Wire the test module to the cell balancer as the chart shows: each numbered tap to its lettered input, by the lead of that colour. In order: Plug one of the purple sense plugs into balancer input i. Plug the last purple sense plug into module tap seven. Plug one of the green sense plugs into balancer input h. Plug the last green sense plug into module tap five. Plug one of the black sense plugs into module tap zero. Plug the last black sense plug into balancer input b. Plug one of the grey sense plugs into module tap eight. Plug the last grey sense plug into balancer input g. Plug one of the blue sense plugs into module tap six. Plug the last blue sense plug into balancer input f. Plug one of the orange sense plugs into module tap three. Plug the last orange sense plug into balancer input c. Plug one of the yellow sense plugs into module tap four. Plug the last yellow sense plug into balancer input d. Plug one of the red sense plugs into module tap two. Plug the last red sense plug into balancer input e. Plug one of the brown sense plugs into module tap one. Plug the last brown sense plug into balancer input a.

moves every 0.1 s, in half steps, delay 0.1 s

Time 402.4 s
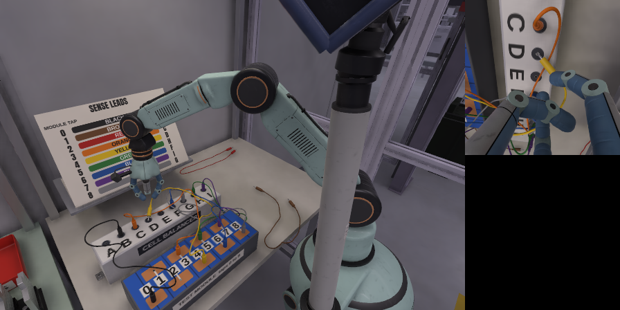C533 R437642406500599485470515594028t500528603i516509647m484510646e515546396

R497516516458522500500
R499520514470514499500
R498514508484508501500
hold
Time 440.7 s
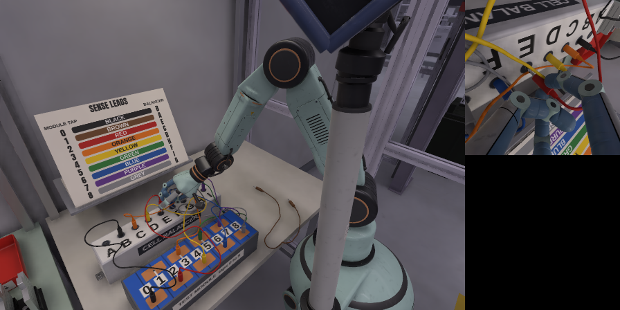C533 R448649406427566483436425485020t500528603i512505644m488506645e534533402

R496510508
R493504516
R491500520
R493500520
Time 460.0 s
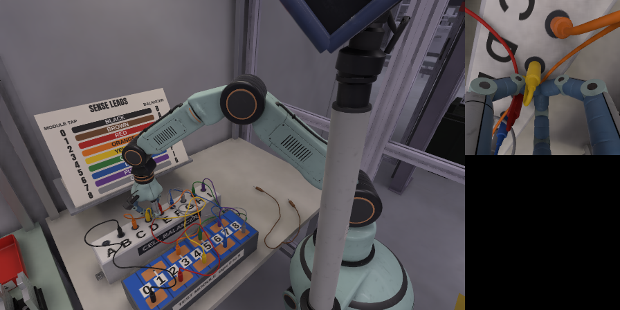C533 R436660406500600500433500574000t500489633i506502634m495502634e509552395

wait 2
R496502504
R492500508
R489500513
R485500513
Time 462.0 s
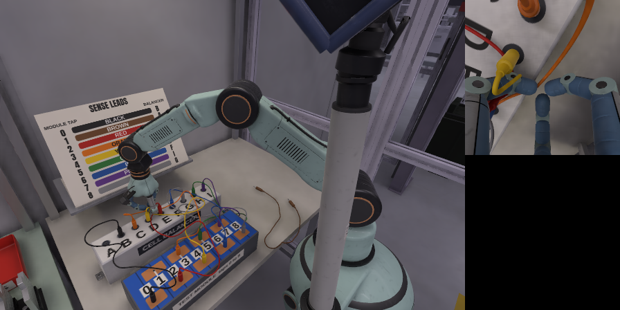C533 R432660411500600500433500574015t500482632i513507632m487508631e507556397

Rm497501501
Rt500499500i500501500
Rt500502500
hold
Rt500502500
hold
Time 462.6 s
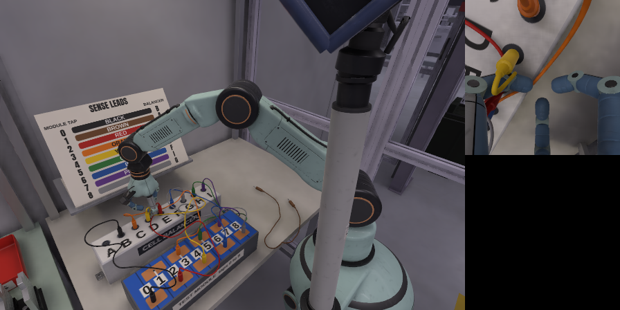C533 R432660411500600500433500574024t500480633i517510633m483510633e507556397

Rt500501500
R500494500t500501500
R502480498
R504464496
R506454496
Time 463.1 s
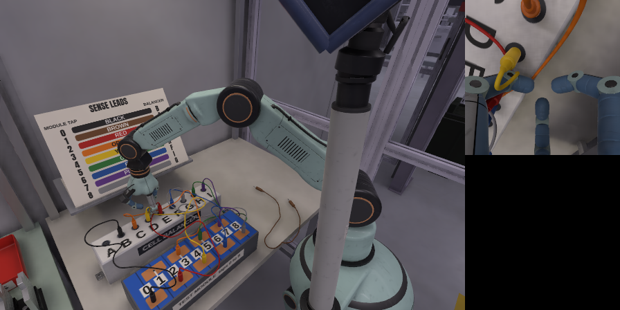C533 R432657411500600500433500574024t500480633i517510633m483510633e508555397

R504446496
R504444496
R504446496
R504446496
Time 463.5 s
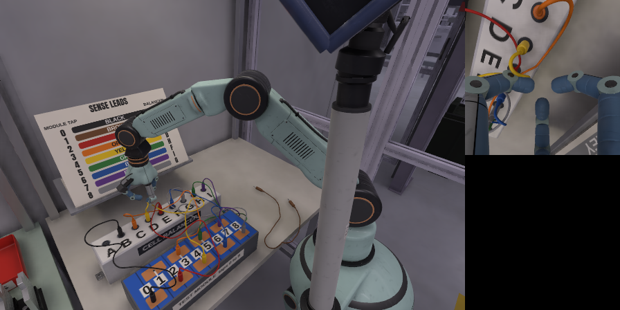C533 R433646410500600500433500574023t500481633i517510633m483510633e511550395

R502450498
R502460498
R500476498t500499500
R500490500
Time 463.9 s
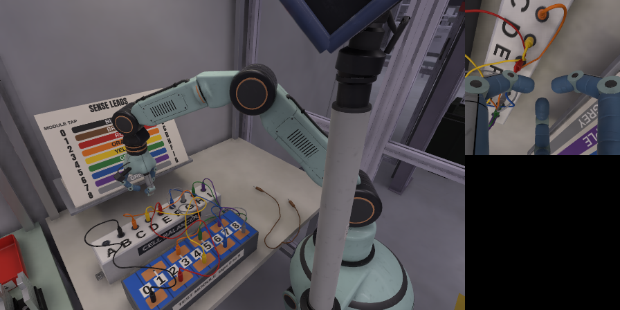C533 R434636409500600500433500574023t500481633i517510633m483510633e515546394

hold
R500500500
hold
Rt500508506i494496502m507496502
Rt500512502
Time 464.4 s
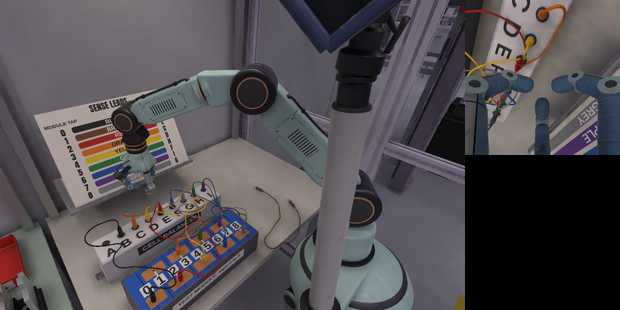C533 R434635409500600500433500574024t500480633i517510633m483510633e515546394

Rt500518493i494496502m507496502
Rt500520489i494496502m506497502
Rt500519487m503499502
Rt500517486i498499503m501499503
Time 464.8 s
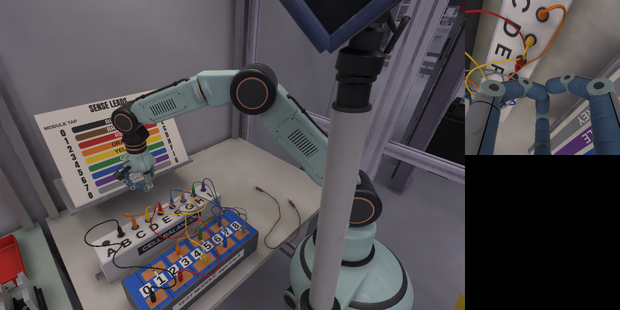C533 R434635409500600500433500574001t500499630i511507637m489507637e515546394

Rt500517485i500499503m500499503
Rt500514484i502501504m498501504
Rt500513485i503502504m497502504
Rt500510487i503502504m497502504
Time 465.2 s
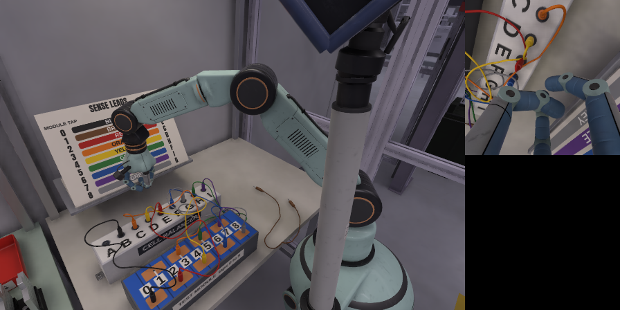C533 R434635409500600500433500574015t500520611i511507641m488507641e515546394

Ri503502504m496502504
Ri504502504m497502504
Rm498501502
R508494500504498502500t500501501
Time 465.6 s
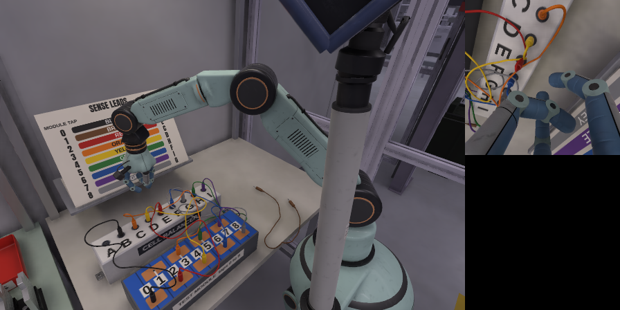C533 R434635409500600500433500574027t500528601i516509646m484509646e515546394

R522482497508492506500
R532480495517480511500
R532492495525466517500
R530502497529458521500
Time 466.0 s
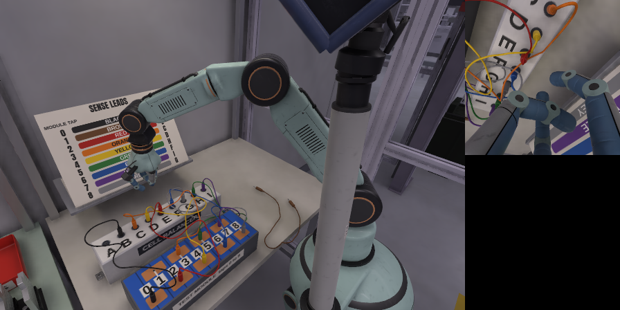C533 R438633409493599509425489566028t500529602i517510647m484509646e521540392

R526508497529454523500
R524510497527452523500
R524510497523450521500
R524512499519452523500
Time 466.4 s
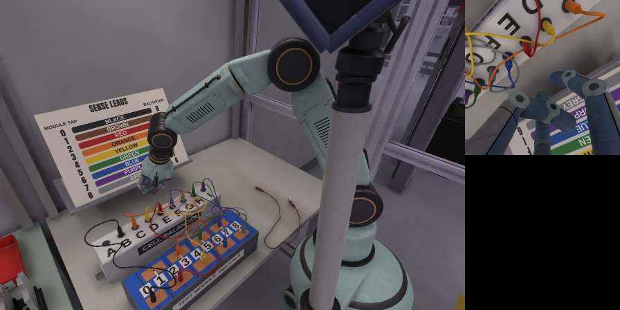C533 R443634409471593523412465531028t500529603i517510647m484509646e533530389

R524514501511456526500
R522514499501466528500
R520514501487482531500
R518516499479492529500
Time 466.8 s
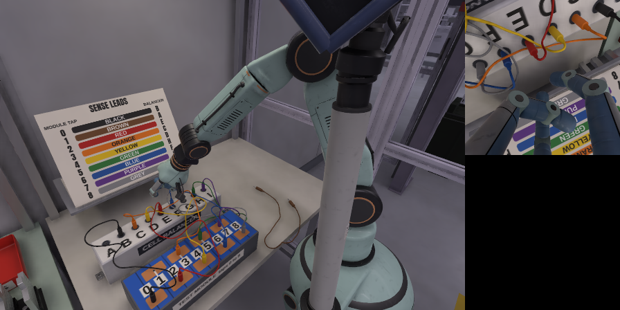C533 R447637408447584516416446504028t500529602i517510647m484509646e542525390

R518518501481490529500
R520522503489480528500
R520528501495472522500
R514534497500472508500
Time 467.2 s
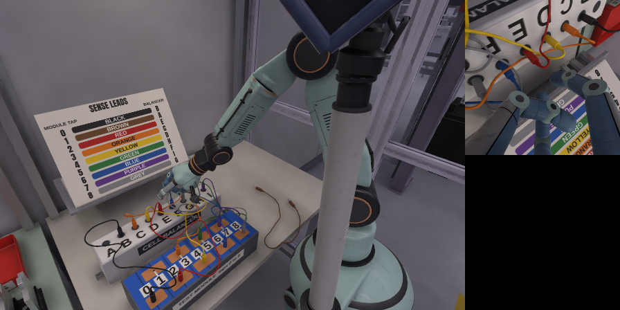C533 R451641408430572500428430501028t500529603i517510647m484509646e544525394

R506532498504480502500
R500516498502490500500
R500504500
hold
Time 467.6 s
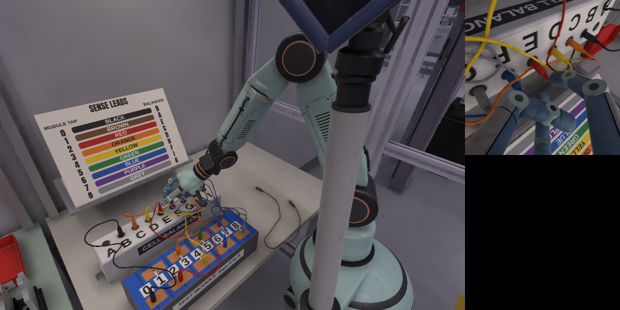C533 R452646407430570492430429491028t500529602i517510647m484509646e540528398

hold
hold
hold
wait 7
R496504498
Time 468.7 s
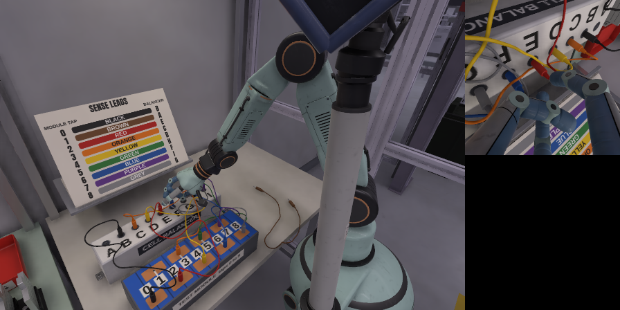C533 R452646407430571492430429491028t500529602i517510647m484509646e540528398

R490508498
R484512499
R482514499
R482516497
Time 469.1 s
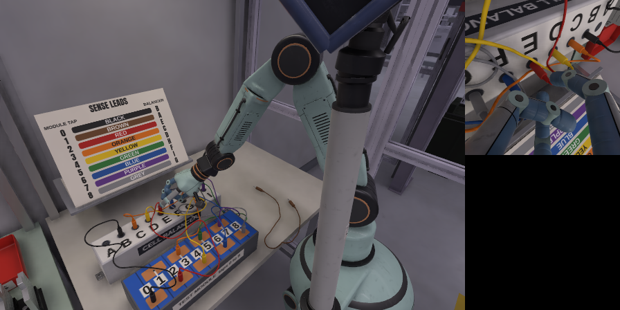C533 R450648407430571492430429491028t500529603i517510647m484509646e538530399

R482516497
R486512499
R490508498
R494504500
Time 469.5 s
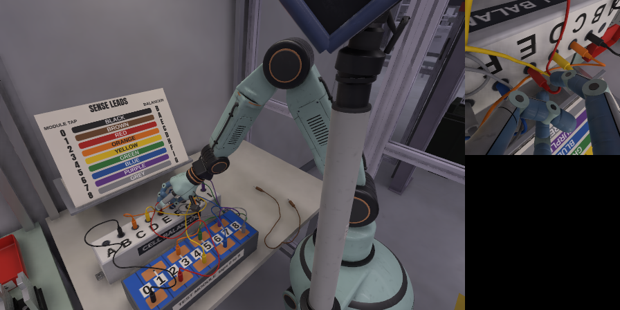C533 R447651407430571492430429491028t500529602i517510647m484509646e534532399

R498502500
hold
hold
Ri487493495m513493495
Ri485492492m515492492
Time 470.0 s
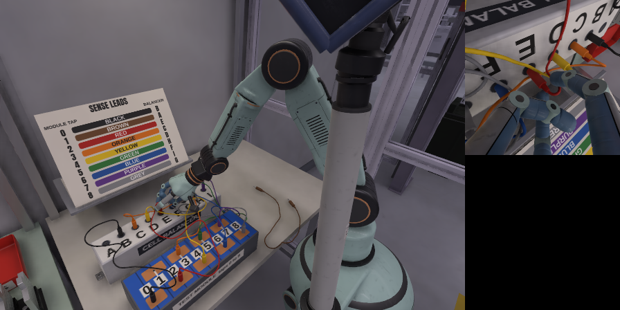C533 R446651407430571492430429491028t500529603i517510647m484509646e533533399

Ri486492491m514492491
Ri486492490m514492490
Ri485494490m515494490
hold
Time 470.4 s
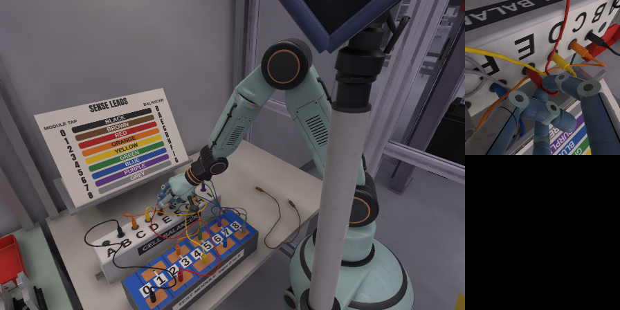C533 R446651407430570492430429491016t500529603i509503642m491503642e533533399

Rt500499498i485496490
Rt500499497
Ri485496491
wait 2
R502508500
R500512500
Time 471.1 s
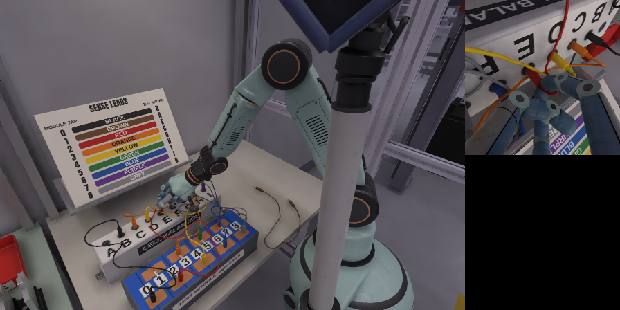C533 R446651407429570492430429491015t500528600i509502642m491503642e533533399

R500516500
R500518500
R500516500
hold
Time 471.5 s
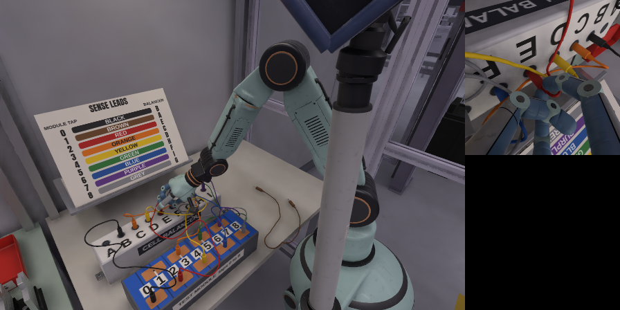C533 R445653407429570492430429491015t500527600i508504642m491504642e531534400

R500504500t500500499
R500494500
R500494500
Rt500500501
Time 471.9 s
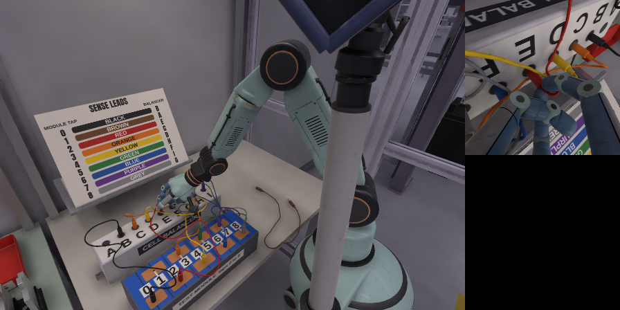C533 R445652407430571492430429491015t500528599i508502642m491502642e532533400

Rt500500502i485497492m515497492
hold
Rt500501502i503503500m497503500
Rt500501502i507504499m493504499
Ri507504499m493504499
R500498500t500499498i507504499m493504499
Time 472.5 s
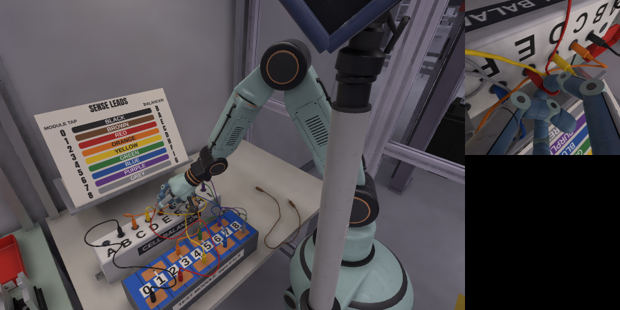C533 R446652407430571492430429491021t500528602i512505641m487505641e532533400

Ri506505503m494505503
Ri502503504m499503504
Ri498501503m502501503
Ri498500502m502500502
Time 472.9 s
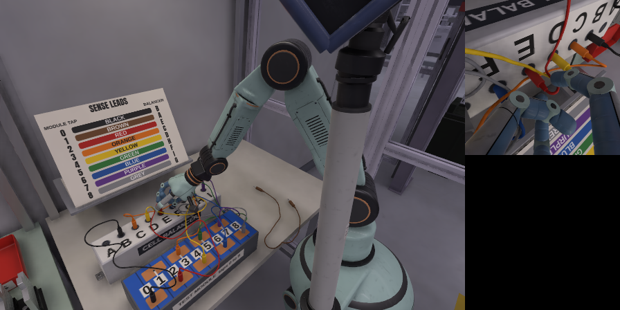C533 R445652407430571492430429491030t500527600i518509644m481509644e532533399

Rt500501501i499500502m501500502
hold
Rt500501502
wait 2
R518480501t500500501
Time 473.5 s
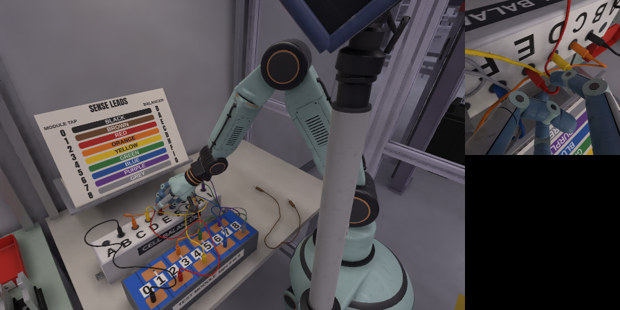C533 R446652407430571492430429491029t500529602i517509646m483509647e532533399

R534456505
R540430506
R534414503
R520418501
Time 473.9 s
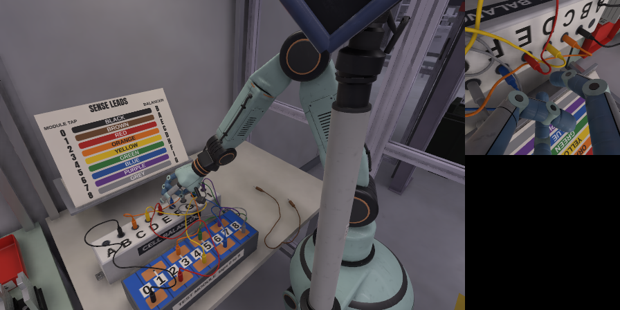C533 R452640408429570492430429491029t500529603i517509646m483509647e542527397

R508438502
R502468502
R500490500
hold
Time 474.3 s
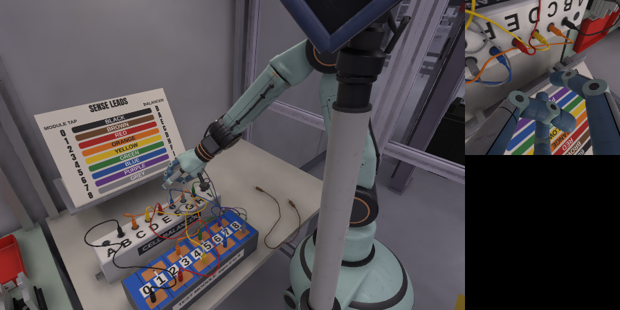C533 R454629408430571492430429491029t500529603i517509646m483509647e554521393

hold
hold
B499502500
B499506500
B499511500
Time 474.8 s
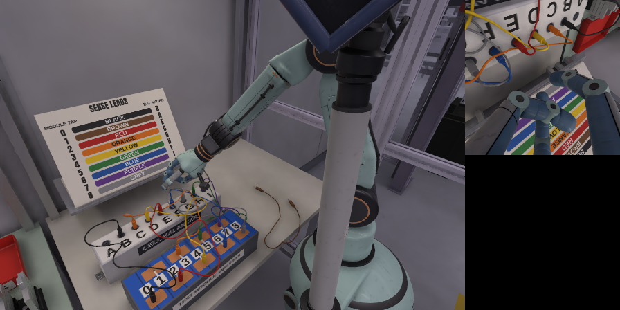C533 R454629407430570492430429491029t500529603i517509646m483509647e554521392

R498500498 B498515500
B498519500
B497523500
B497527501
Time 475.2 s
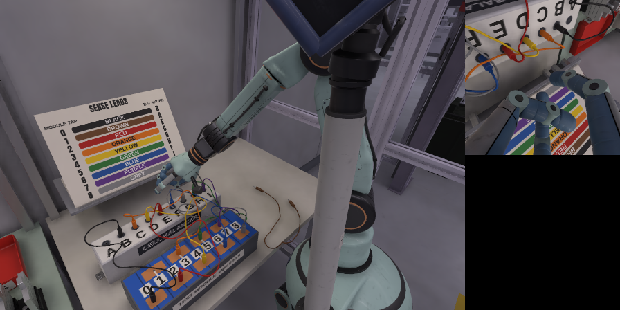C533 R450629402430570492430429491029t500529603i517509646m483509647e550521388

B497530501
B496532500
B496534500
B496536501
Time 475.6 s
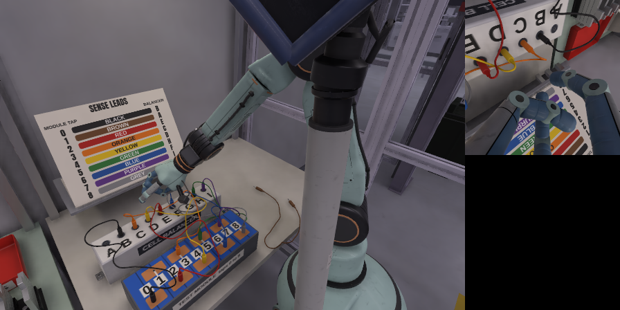C533 R441629391430571492430429491029t500529603i517509646m483509647e541521378

B496537501
B495538500
B495538500
B496536501
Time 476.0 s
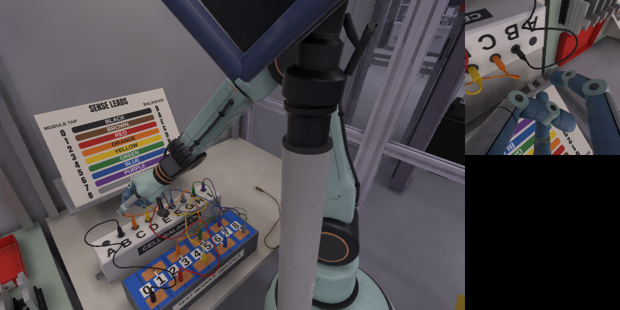C533 R430629378430571492430429491029t500529603i517509646m483509647e531521365

B496535501
B496534500
B496532500
B496529500
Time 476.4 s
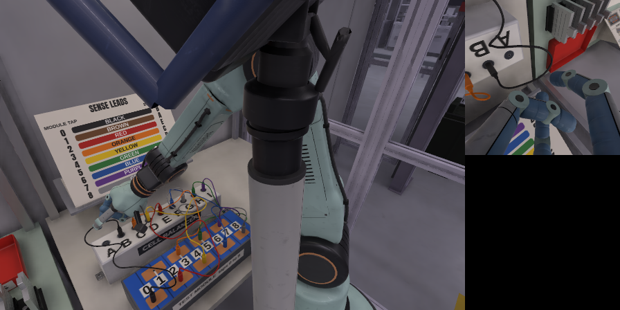C533 R420629366430571492430429491029t500529603i517509646m483509647e521521353

B497527500
B498524500
B498519501
B498515501
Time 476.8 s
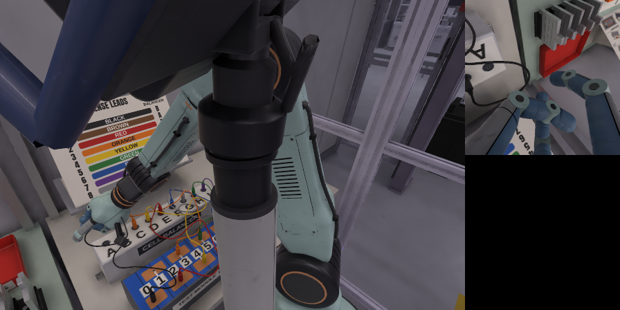C533 R412629357430571492430429491029t500529603i517509646m483509647e513521344

B498511500
B499507500
hold
hold
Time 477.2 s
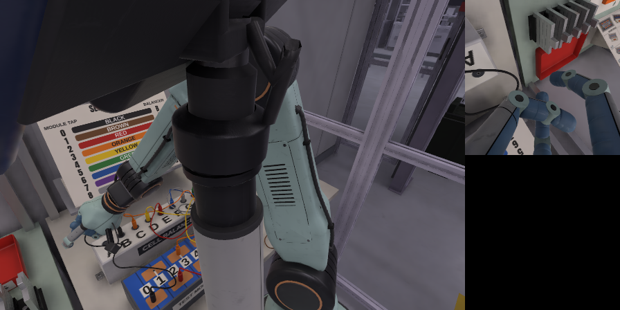C533 R410629354430571491430429491029t500529603i517509646m483509647e510521340

hold
hold
hold
hold
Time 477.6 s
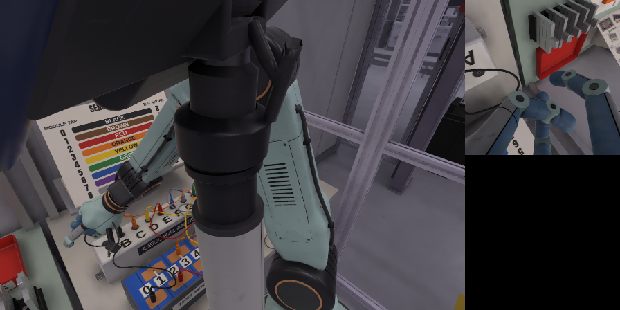C533 R410629354430571491430429491029t500529603i517509646m483509647e510521340

hold
R514472505
R531446515504496498500
R561438529510490494500
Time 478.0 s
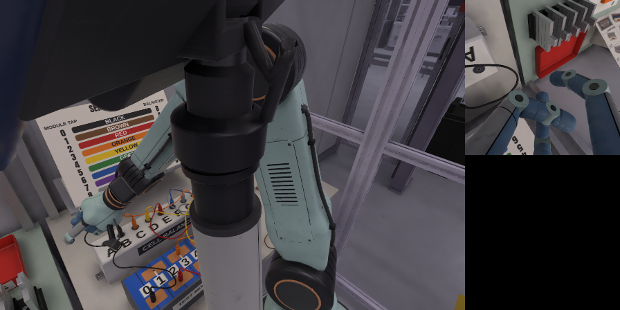C533 R412625355430571491430429490029t500529603i517509646m483509647e512521339

R590446542516486489500
R606460549519482487500
R610474553523478485500
R612486553525476485500
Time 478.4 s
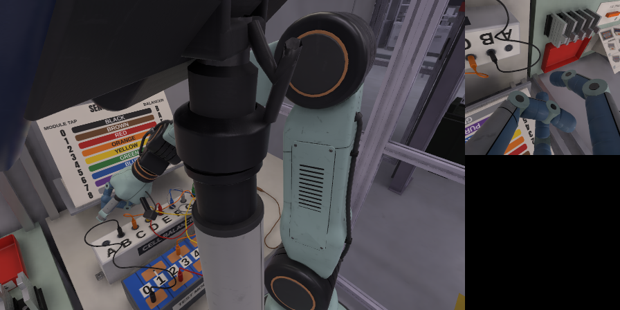C533 R432614364436576493428436473029t500529603i517509646m483509647e529516332

R612492553527476483500
R613496555527476481500
R615500555529474481500
R613506555531472481500
